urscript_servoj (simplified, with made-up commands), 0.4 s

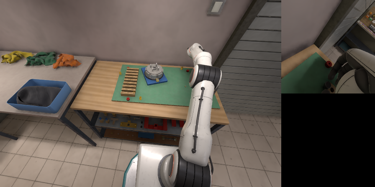R joints 12 58 52 -61 71 66, 814 -283 785, 0 -3 -100, 19 -98 3, 16, tips 25 40 155, 25 94 157, 9 62 105, -14 57 94, -30 55 85. Torso joints 406. Base. Head 5 52. Camera 18 162 1466, 62 6 -78, 9 -100 0
servoj([0.2084, 1.0180, 0.9058, -1.0638, 1.2323, 1.1498])
rq_move(225)
set_thumb([0.025, 0.040, 0.155])
set_index([0.025, 0.094, 0.157])
set_middle([0.009, 0.062, 0.105])
set_ring([-0.014, 0.057, 0.094])
set_little([-0.030, 0.055, 0.085])
set_torso([0.406])
set_base([0.000, 0.000, 0.0000])
set_head([0.0926, 0.9001])

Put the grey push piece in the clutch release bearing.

servoj([0.2085, 1.0181, 0.9073, -1.0638, 1.2302, 1.1522])
rq_move(237)
set_thumb([0.025, 0.044, 0.155])
set_index([0.025, 0.089, 0.157])
set_middle([0.009, 0.062, 0.106])
set_ring([-0.014, 0.058, 0.093])
